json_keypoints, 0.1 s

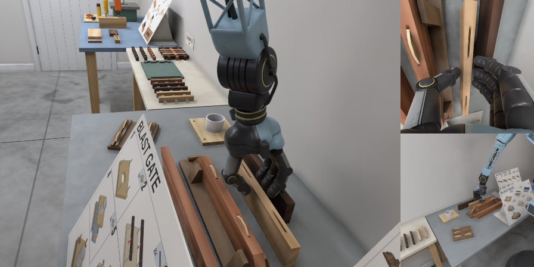R 667 313 871, 24 4 -97, 96 16 24, 25, tips 0 -25 176, 30 23 178, 0 23 179, -30 23 178. Camera 454 -214 1305, 12 86 -50, 99 -10 8
{"arm": {"points": [638.3, 307.2, 987.0, 645.6, 309.0, 865.2, 688.5, 316.2, 876.1], "thumb": [0.0, -25.2, 176.0], "index": [30.3, 22.7, 178.1], "middle": [0.0, 22.9, 178.5], "ring": [-30.3, 23.1, 178.2]}}

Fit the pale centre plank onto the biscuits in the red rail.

{"arm": {"points": [637.4, 305.5, 981.3, 644.7, 307.3, 859.4, 687.8, 314.6, 870.5], "thumb": [0.0, -25.0, 176.0], "index": [30.3, 22.4, 178.1], "middle": [0.0, 22.4, 178.5], "ring": [-30.3, 22.6, 178.2]}}
